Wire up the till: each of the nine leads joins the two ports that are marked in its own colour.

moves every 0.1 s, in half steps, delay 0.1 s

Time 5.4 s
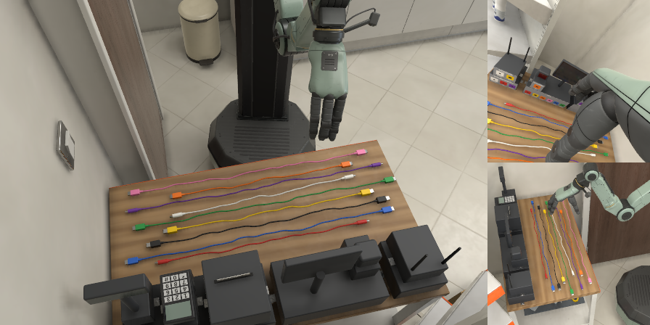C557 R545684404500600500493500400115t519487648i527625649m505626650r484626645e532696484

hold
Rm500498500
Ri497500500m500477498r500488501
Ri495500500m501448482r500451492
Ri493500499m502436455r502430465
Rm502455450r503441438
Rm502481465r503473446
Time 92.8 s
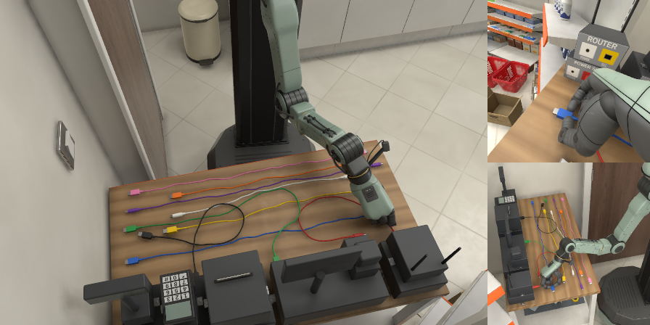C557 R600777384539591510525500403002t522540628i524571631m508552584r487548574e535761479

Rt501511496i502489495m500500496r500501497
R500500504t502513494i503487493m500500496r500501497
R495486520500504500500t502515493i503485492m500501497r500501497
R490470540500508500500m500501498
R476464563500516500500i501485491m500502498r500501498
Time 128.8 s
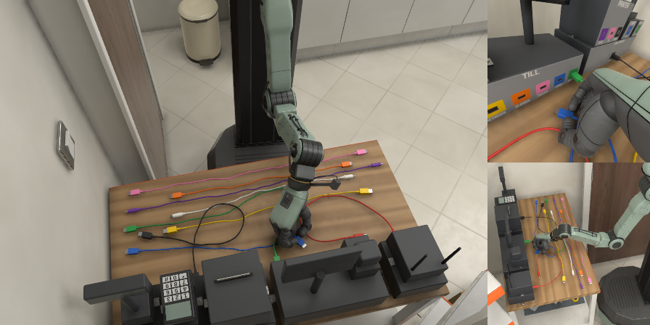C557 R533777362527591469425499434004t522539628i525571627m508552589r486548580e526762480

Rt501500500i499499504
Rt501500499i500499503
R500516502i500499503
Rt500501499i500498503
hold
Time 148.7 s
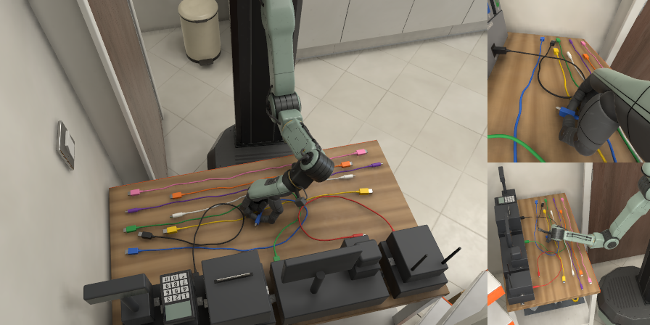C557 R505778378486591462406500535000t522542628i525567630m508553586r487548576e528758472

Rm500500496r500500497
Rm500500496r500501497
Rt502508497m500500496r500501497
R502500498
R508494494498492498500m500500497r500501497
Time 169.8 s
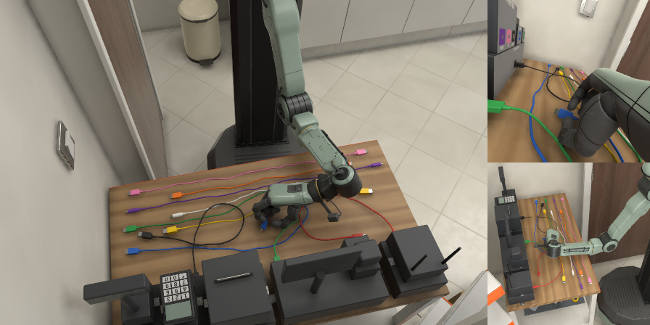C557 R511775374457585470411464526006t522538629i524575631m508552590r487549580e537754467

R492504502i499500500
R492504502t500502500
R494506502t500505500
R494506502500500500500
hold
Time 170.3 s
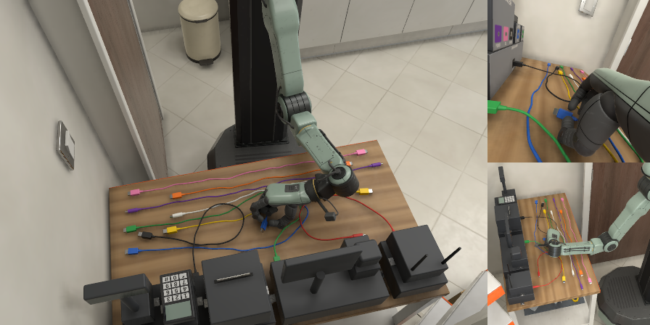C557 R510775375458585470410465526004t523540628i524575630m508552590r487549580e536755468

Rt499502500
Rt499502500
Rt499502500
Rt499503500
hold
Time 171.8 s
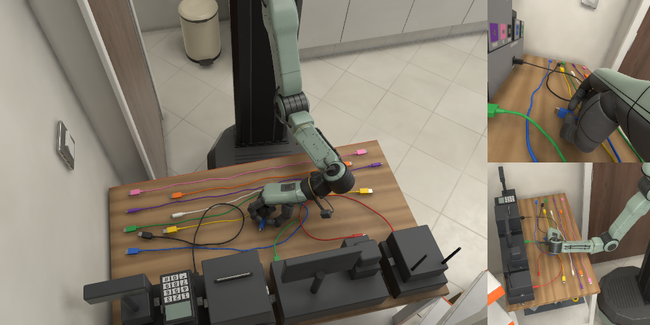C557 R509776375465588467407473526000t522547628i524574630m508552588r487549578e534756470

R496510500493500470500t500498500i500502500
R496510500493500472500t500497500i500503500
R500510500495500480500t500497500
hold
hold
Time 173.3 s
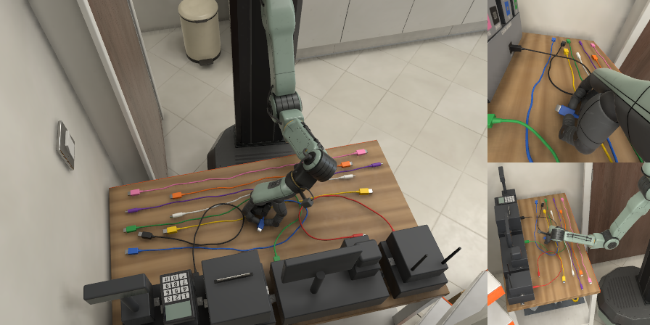C557 R508777375489591461404500526000t523544628i525575630m508551585r487549575e529758472

Rt501513493m500500496r500501497
Rt501512494m500500496r500501497
R498504500t501509495i501492497m500500496r500501497
R498506500t501507496i501494498m500501497r500501497
R498508500t501506497i501495499m500501498
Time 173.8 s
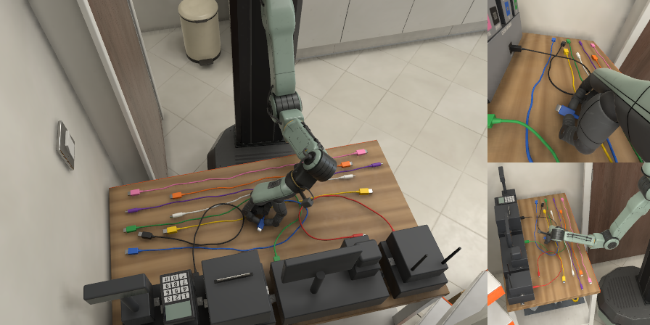C557 R508777375489591461404500526000t522544628i524575629m508552579r486550570e529758472

R496510500t501505498i501496499m500502498r500501498
R496512500t500505498r500501499
R496512500t499504499i500496499
R496514500
R494514500t499503500i500497499
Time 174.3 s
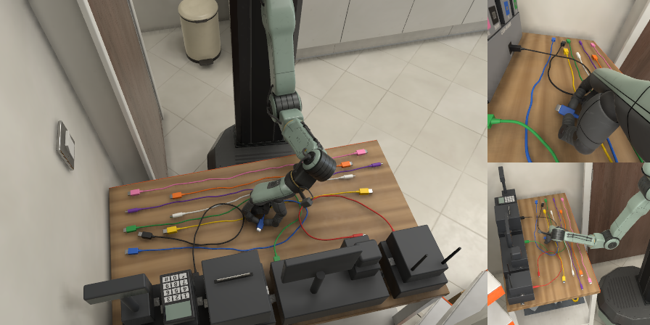C557 R508778375489591460404500526001t524544627i524575630m508554576r486551567e529758472

hold
hold
R494514502t499502501i501498499m500500501r500500501
R490512502m500500502r500499502
R488512502502504500500i500498499m500499503
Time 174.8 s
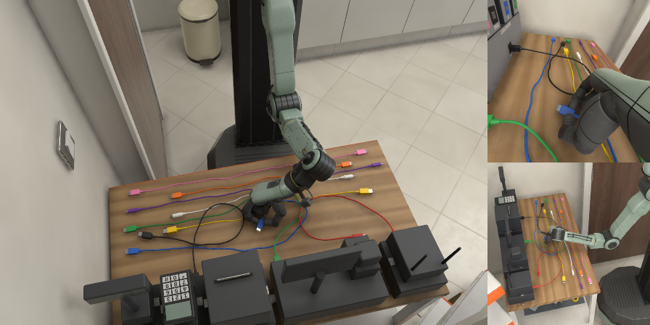C557 R508778375489591460404500526002t524544627i524575630m508554576r486551568e529758472

R486512505502508500500r500499502
R486512505
R486510503
R490510502
hold
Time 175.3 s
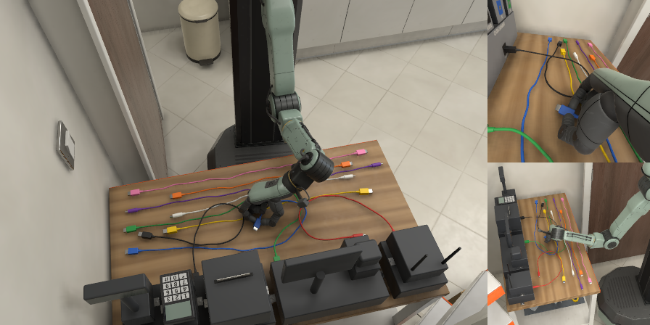C557 R506778376488591461404500530001t524544627i524575630m508553579r486550570e528758472

hold
R496504502t498502501m500500502r500500501
R498496500m500500503r500500502
R512490496500490500500t498502500m500500503r500499503
R530490491500478500500m500500502
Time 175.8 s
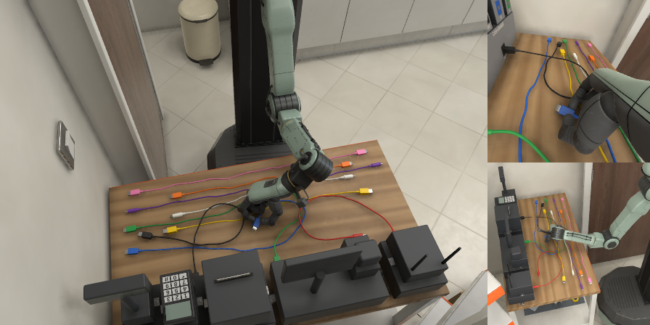C557 R505777376488592461405500530001t523543628i524575630m508553581r486550571e528758471

R540496490500474500500t500503498i501497499
R540504490498476500500t500504498r500500499
R524512495498484500500m500500497r500501497
R506516500i500497499
R498516500i500495498m500500496r500501497
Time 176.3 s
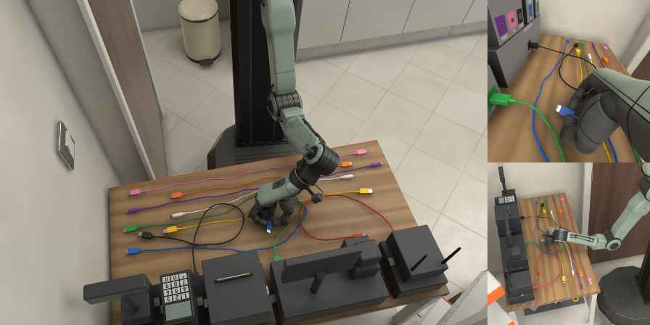C557 R514777374495591459401500511001t522544628i524575630m508553582r486550572e529760475

R494516502i500496499
R488516504t500501500i501498499m500500501r500500501
R480514505502502500500t499500501i501500500
R476512505502506500500t499499501m500500502
R476510505502510500500t499497502i500499500m500500510r500498509
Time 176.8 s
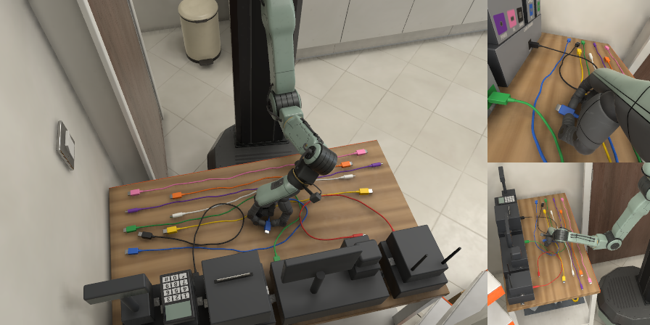C557 R512778374496591459401500510001t524544626i524576630m508553580r486550571e529760476

R482506503500512500500t499500500i500496499m500500508r500498507
R488504502500510500500t500503499m500500503r500500503
Rt500505499i500497499m500500496r500501497
Rt500505498i500497499
R498504500500502500500t500506498i500496499m500500496r500500497
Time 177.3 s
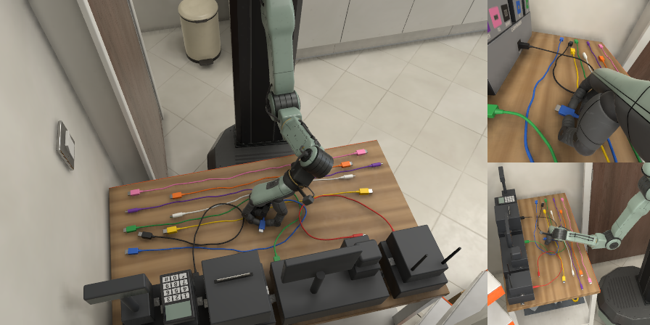C557 R509779375493591460402500517003t523542627i524574630m508553585r487549576e528760475

Rt501506498i501495498m500500497r500501497
hold
Rt501507498i501494498m500501497r500501497
hold
Rt501508497i501493497m500501497r500501498
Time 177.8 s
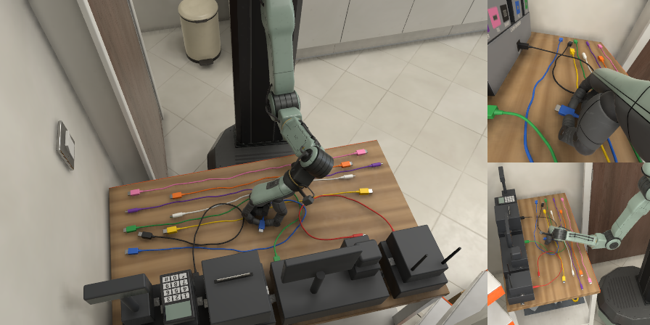C557 R508779375493591460402500518002t523543627i524574630m508553580r486550572e528760475

R498500500t501509496i501492497
R500488500r500500499
R504474496500498500500t502509496i502491496
R514462489500492498500t502510496i502489495
R523458485502486496500t502508497i502491496r500500499
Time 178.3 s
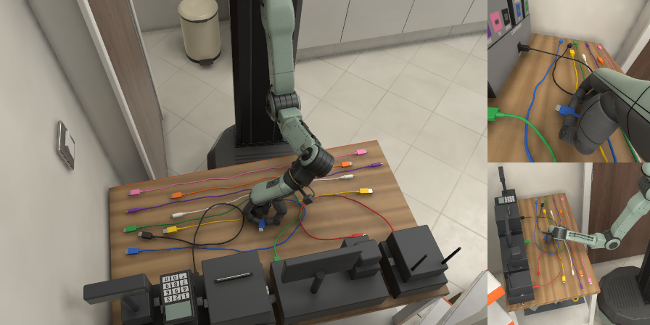C557 R509776374493591460402500517001t523544627i524575631m508554578r486551569e528759474

R531466477502480496500t501504499i500494498m500500499r500501499
R539476469500478496500
R541490462500476496500t501505498m500500499r500501499
R540500458502476496500i501494497m500500499
R536508459502476496500t501506497i501493497
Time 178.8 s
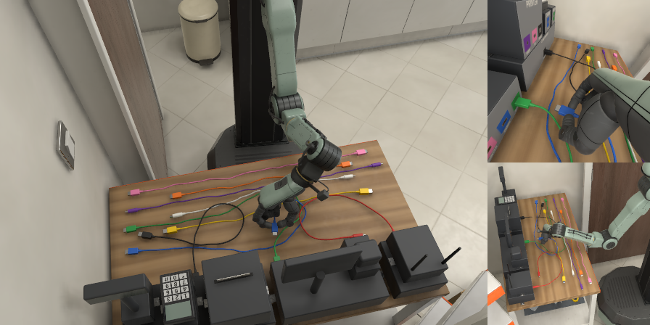C557 R518768367503592460400503499002t523543628i524575631m508554577r486552568e531756469

R532512457500478496500t501507496i501492496
R524514457500482496500t502509496i502491496
R517514461500486496500t502510496i502489495
R511512468t502511495i502488494
R507508474t502513494i502487493
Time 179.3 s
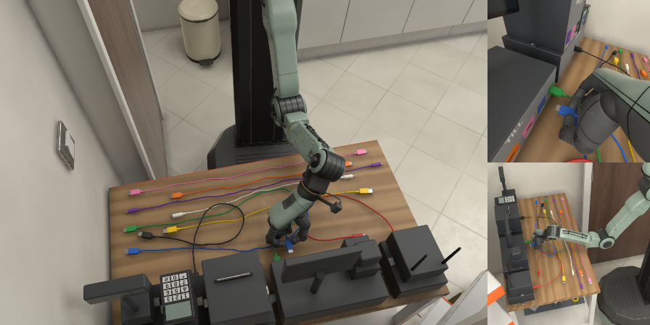C557 R527771356513592464402507481001t523544627i524575631m508554576r486552568e531753463

R503504486t501511495i502488494
Rt500506498i501491496r500500499
R500500500t500504499i501493497
hold
hold
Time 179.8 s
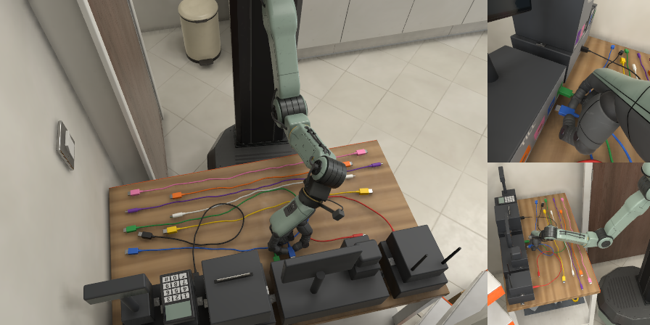C557 R528773352514592463402507480001t522544628i524574631m508554576r486552567e532751461

R502500494500502508500r500500501
R502500490501502514500
R502500490500502510500
R502500492t501506497
R502500490t502508496i502492496
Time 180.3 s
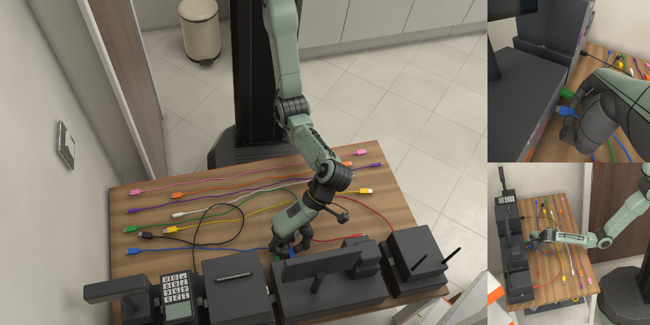C557 R528773351507593463402501482002t522543628i524574631m508554576r486552568e534750460

R501500486t502509495i502490495
R501500484t502511495i502489494
R503502482t502512495i503488494
Rt502513494i503486493
R500504496500500500500
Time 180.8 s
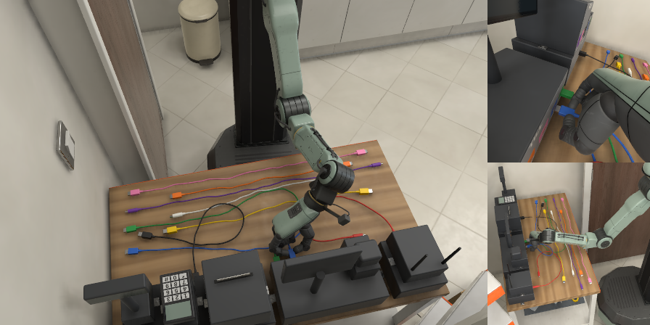C557 R528772350506593463401500484001t522544627i524574630m508554576r486552568e534749459

R500502496500496500500
hold
hold
hold
hold
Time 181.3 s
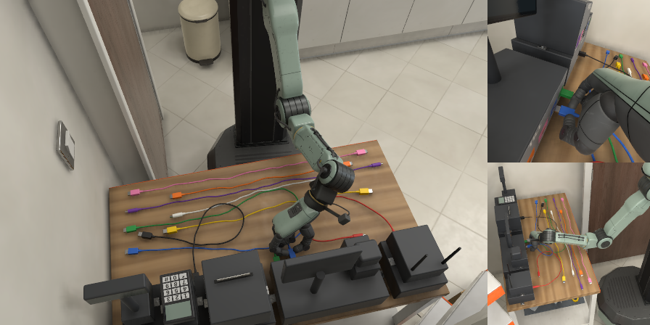C557 R528772351506592462401500484001t522544627i524574631m508554576r486552568e534750460

hold
R502498496504502502500
R504498496506510504500
R506500494506508504500
R504502492
R502500490
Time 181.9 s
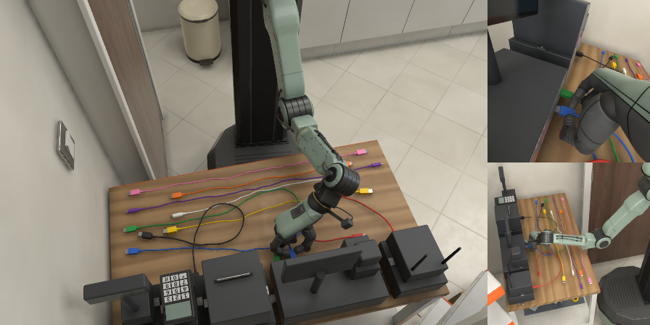C557 R528772350502594465401498489001t522544627i524574631m508554576r486552568e536747457

R500502488
R501502486
R501502486
hold
hold
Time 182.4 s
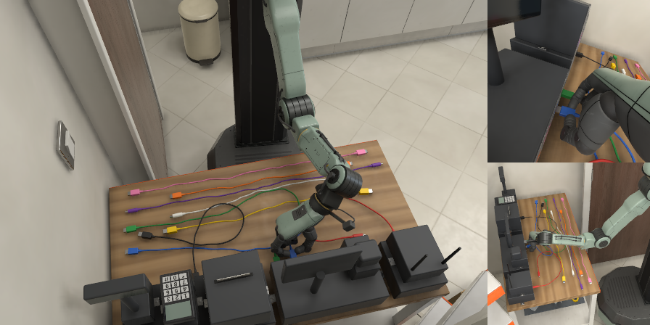C557 R528772349501594465401497489001t520544627i524574631m508554576r486552568e536746455

hold
hold
hold
R502504492500506498500
R504504498500510496500
R502504502500508496500
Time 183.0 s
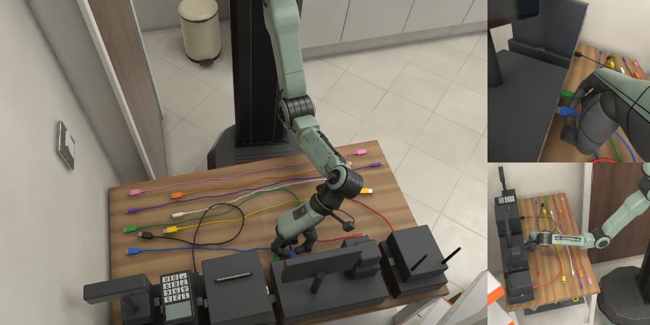C557 R528772349501594465400498493001t520544627i524574631m508554576r486552568e537746455

R500502504
hold
Rt504511496i502488494
Rt503506498i500492496m500500499r500500499
Rt503504499i500494497
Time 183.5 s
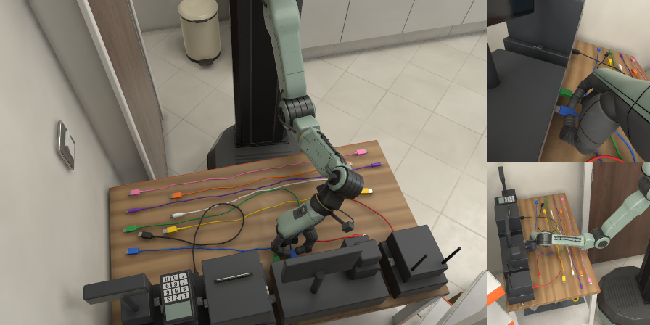C557 R529772350501594465400499495001t522544627i525574631m508554576r486552568e537746455

Rt502505498i500493496
R500500502t501506497
R500500504t501507497
R498500504504506498500m500500501r500500501
R498500500506512496500
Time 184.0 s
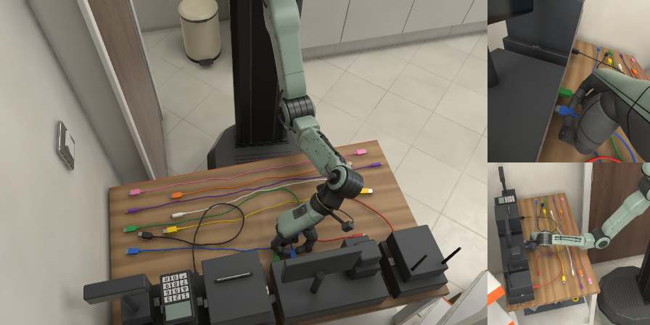C557 R529773351501594465400500495002t523543628i524574631m508554575r486552567e537746456

R500500496506508496500
R500500494
hold
hold
hold
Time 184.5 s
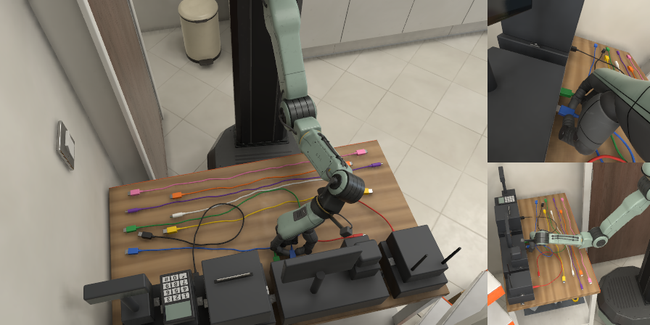C557 R528773350502595468400502500002t523543628i524574631m508554576r486552568e537743452

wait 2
R500500502
R500500504
R500500504498494498500
R500498502498490498500
R500500498500492498500
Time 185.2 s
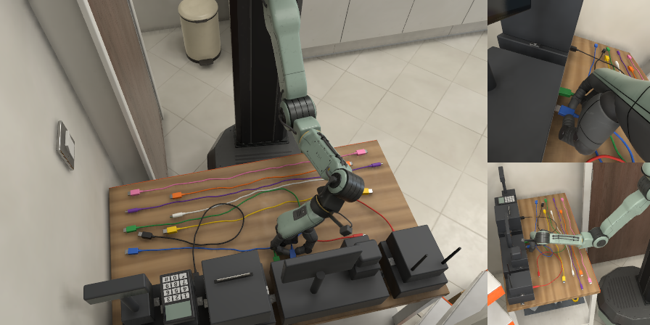C557 R529772350503594467400502498002t523543628i524574631m508554576r486552568e537744453

R500500494
R502500492
R502500494
R502500496t501508497i501492496
Rt502509496i502490495
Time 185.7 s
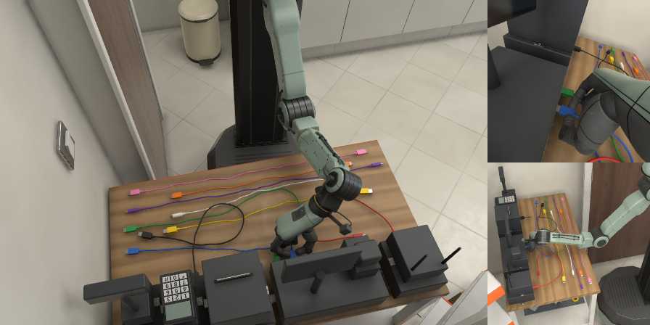C557 R529772350505594468400503495002t522543628i524574631m508554576r486552568e536744453

Rt502511495i502488494
R500500496t502513494i503487493
Rt502515493i503484492
R502500494498500506500i503484491
R502500494498498512500
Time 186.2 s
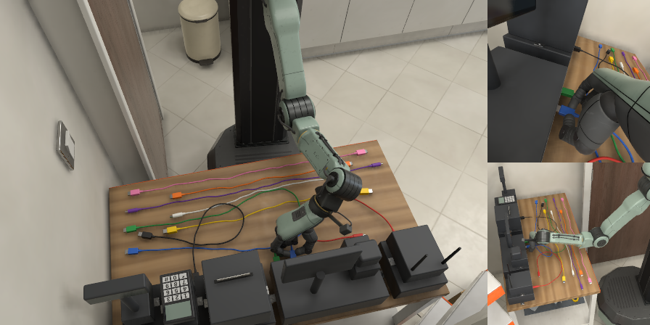C557 R529772349505594467400503495001t522544627i524574631m508554576r486552568e536744453

R502500492499496514500t503515493
R504500490499496514500
R502500488498494512500
R502500488498492510500
R502502488498492506500
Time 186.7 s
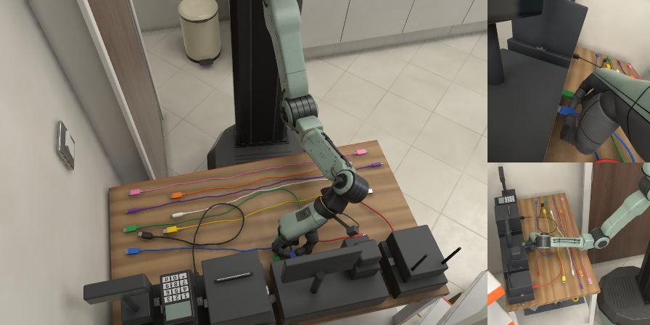C557 R528772349494594466401491494000t521544627i524574631m508554576r486552568e538744454

R501502486500494502500
hold
hold
R501502486500496500500
hold
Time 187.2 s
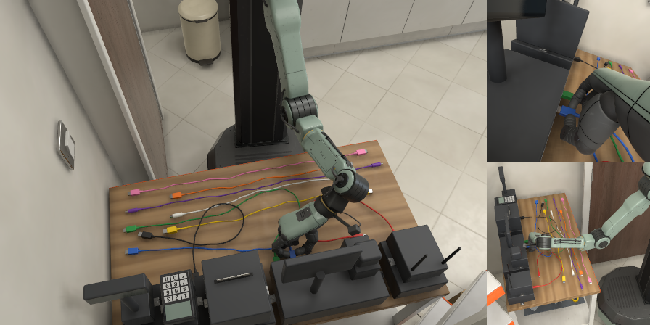C557 R528772349492594466401489491001t521545627i524574631m508554576r486552568e539745455

hold
R502502490500498502500t503513494i503485492
R502502494498498506500t503510496i503487494
R502502494496496512500t503508497i502489495
R502502494497496514500t503507497i502490495
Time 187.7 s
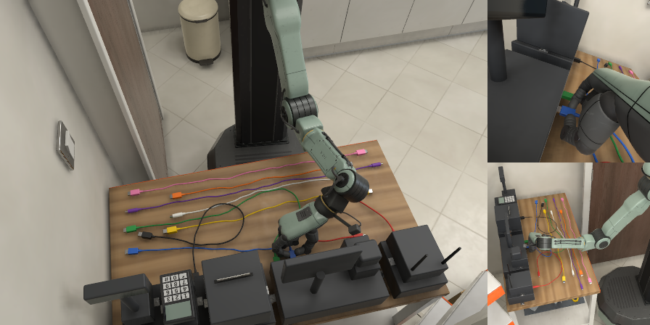C557 R528772349491593465401487490001t521544627i524574631m508554576r486552568e539746456

R502502494498498510500t502506498i501491496
R502502494t502505498i501492496
Rt502505499
Ri501493496
Rt502506498i501492496
R502500494504500494500t503511495i503487493m500500501r500499501
